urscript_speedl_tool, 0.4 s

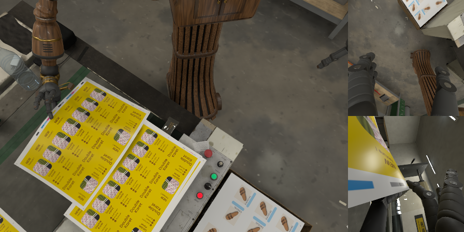R -461 989 387, 25 -17 -95, -4 -99 17, 0, tips 0 -8 145, 23 89 140, 0 4 147, -23 78 145. L 580 816 518, 0 100 0, -99 0 -15, 126, tips 0 76 145, 23 -74 147, 0 -74 147, -23 -74 147. Camera 1258, 0 93 36, 100 0 0

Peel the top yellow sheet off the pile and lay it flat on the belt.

speedl(in_tool([-0.060, -0.113, -0.145, 0.04, -0.18, -0.03]), a=5) # right
rq_move(255) # right
set_thumb([0.000, 0.000, 0.000]) # right
set_index([0.000, 0.000, 0.000]) # right
set_middle([0.000, 0.000, 0.000]) # right
set_ring([0.000, 0.000, 0.000]) # right
speedl(in_tool([0.000, 0.000, 0.000, 0.00, 0.00, 0.00]), a=5) # left
rq_move(0) # left
set_thumb([0.000, 0.000, 0.000]) # left
set_index([0.000, 0.000, 0.000]) # left
set_middle([0.000, 0.000, 0.000]) # left
set_ring([0.000, 0.000, 0.000]) # left
